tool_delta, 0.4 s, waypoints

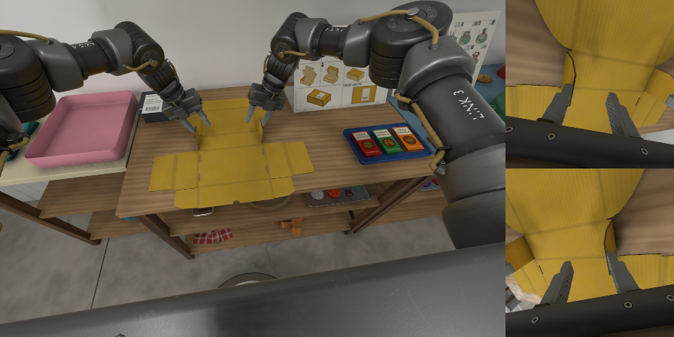R 12 480 543, -34 94 -5, 93 35 13, 50. L -182 480 515, 34 94 5, 93 -34 13, 50. Base. Head -8 55. Camera 574, 0 82 57, 100 0 0

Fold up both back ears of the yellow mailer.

R501476525510500500501 L501522523490500500501 B500500500
